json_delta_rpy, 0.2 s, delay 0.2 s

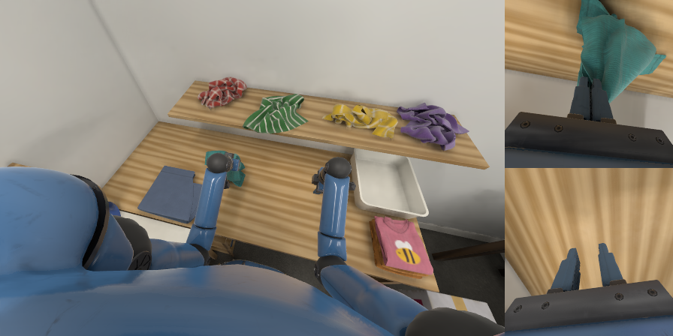R 528 -177 928, 20 1 -98, -98 -2 -20, 31. L 550 222 953, 60 1 -80, -3 100 0, 7. Base. Camera 100 17 1611, 56 14 -82, 24 -97 0

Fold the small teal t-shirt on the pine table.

{"left": {"position": {"x": -3.8, "y": -21.2, "z": 23.4}, "rotation": {"roll": -0.1, "pitch": -2.8, "yaw": -2.1}, "grip": 0.06}}
